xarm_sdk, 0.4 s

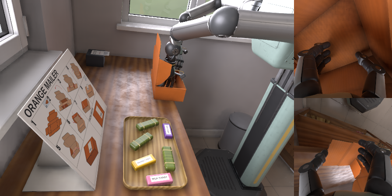R 459 -344 846, 12 36 -92, -51 82 26, 80, tips 0 -50 145, 23 48 147, 0 48 147, -23 48 147. L 536 -58 821, 3 -5 -100, 54 84 -2, 66, tips 0 43 145, 23 -40 147, 0 -41 147, -23 -41 147. Base. Camera 701 893 1336, -7 -85 -52, -99 1 12
right.set_servo_cartesian([459.0, -344.1, 846.1, 164.4, 16.2, -152.7])
right.set_gripper_position(542)
right.move_thumb(0.0, -49.9, 144.6)
right.move_index(23.0, 47.5, 146.6)
right.move_middle(0.0, 48.2, 146.7)
right.move_ring(-23.0, 47.7, 146.7)
left.set_servo_cartesian([536.4, -58.2, 821.0, -178.8, 2.9, 147.2])
left.set_gripper_position(446)
left.move_thumb(0.0, 42.5, 144.9)
left.move_index(23.0, -40.3, 146.6)
left.move_middle(0.0, -41.3, 146.6)
left.move_ring(-23.0, -40.8, 146.6)
base.move(0.0, 0.0, 0.0)

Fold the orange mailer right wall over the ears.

right.set_servo_cartesian([450.7, -357.0, 845.3, 159.0, 13.8, -164.0])
right.set_gripper_position(546)
right.move_thumb(0.0, -49.8, 144.4)
right.move_index(23.0, 47.8, 146.6)
right.move_middle(0.0, 48.3, 146.6)
right.move_ring(-23.0, 47.4, 146.7)
left.set_servo_cartesian([536.3, -56.8, 807.9, -178.7, 3.4, 147.2])
left.set_gripper_position(464)
left.move_thumb(0.0, 45.0, 145.2)
left.move_index(23.0, -45.3, 147.6)
left.move_middle(0.0, -41.1, 146.7)
left.move_ring(-23.0, -41.2, 146.7)
base.move(0.1, 0.0, 0.0)
